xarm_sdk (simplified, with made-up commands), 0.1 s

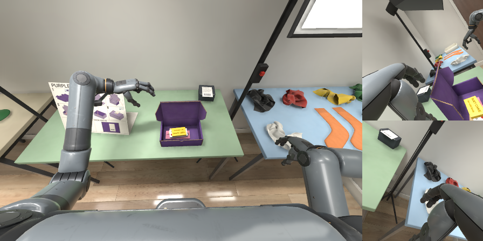R 333 -460 147, 2 -1 -100, 95 -31 3, 78, tips 16 -1 124, 28 94 125, 6 94 125, -13 40 67. L 566 161 271, 12 -49 -86, -32 80 -50, 77, tips 17 0 124, 28 -93 125, 6 -94 125, -13 -40 66. Base. Head -1 52. Camera 125 -1 662, 62 -2 -79, -2 -100 0
right.set_servo_cartesian([333.4, -460.2, 147.1, 178.5, 0.1, 72.1])
right.set_gripper_position(695)
right.move_thumb(16.3, -0.8, 123.6)
right.move_index(27.9, 94.1, 124.9)
right.move_middle(5.6, 94.2, 124.8)
right.move_ring(-13.1, 40.3, 66.6)
left.set_servo_cartesian([566.0, 161.3, 270.8, -149.8, -3.8, -160.4])
left.set_gripper_position(681)
left.move_thumb(16.7, 0.1, 123.6)
left.move_index(27.8, -93.0, 125.1)
left.move_middle(5.6, -93.6, 125.0)
left.move_ring(-13.1, -40.4, 66.5)
base.move(0.0, 0.0, 0.0)
head.move(-1.4, 52.0)

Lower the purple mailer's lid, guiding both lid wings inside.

right.set_servo_cartesian([386.8, -422.3, 158.8, 178.0, 0.0, 77.6])
right.set_gripper_position(713)
right.move_thumb(17.3, -1.7, 123.6)
right.move_index(27.9, 95.1, 124.9)
right.move_middle(5.6, 94.5, 124.8)
right.move_ring(-13.3, 40.3, 66.3)
left.set_servo_cartesian([585.2, 137.5, 253.9, -149.6, -3.6, -160.4])
left.set_gripper_position(750)
left.move_thumb(16.7, 4.9, 123.6)
left.move_index(28.3, -97.9, 125.1)
left.move_middle(5.6, -98.3, 125.0)
left.move_ring(-13.3, -40.2, 66.3)
base.move(0.1, 0.0, 0.0)
head.move(-1.6, 52.0)
